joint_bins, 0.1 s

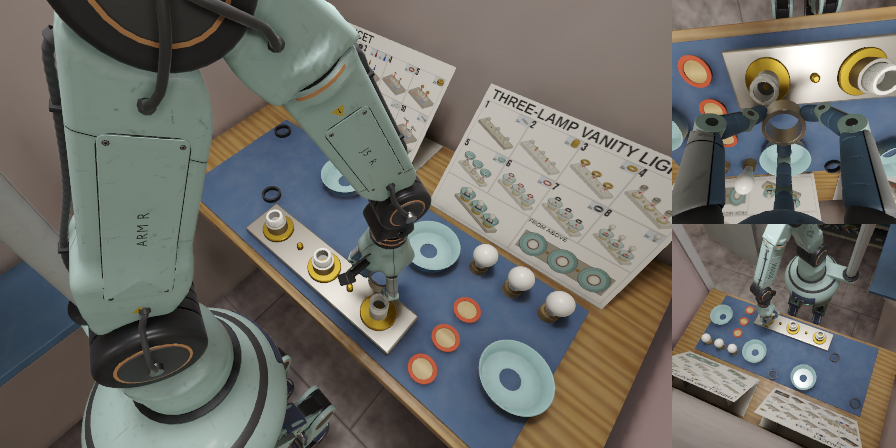R joints 21 13 135 7 25 -82, 301 -116 129, 0 1 -100, 57 82 1, 42, tips 0 -29 145, 25 14 145, -25 14 145. Torso joints 291. Base. Camera 41 -279 743, 39 42 -82, 69 -72 -4

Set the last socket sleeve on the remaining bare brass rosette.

132 129 131 130 125 122 49 128 128 128 128 128 128 128 128 128 128 128 128 128
